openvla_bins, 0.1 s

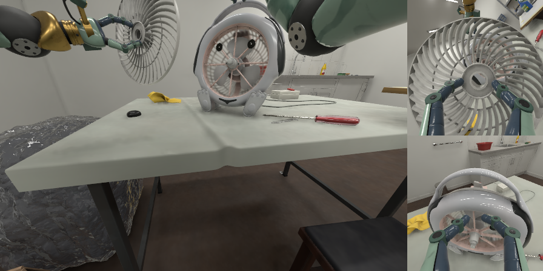R 99 -378 374, 26 3 96, 96 12 -26, 14, tips 0 -12 96, 0 13 96. L -160 -231 304, 78 -38 49, 45 90 -1, 35, tips 0 27 96, 0 -19 97. Head -10 23. Camera 878, 0 -92 -39

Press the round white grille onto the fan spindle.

132 113 133 128 124 126 11 128 133 126 128 120 125 145 128 134 128 128 128 62 128 128 128 128 128 128 128 128
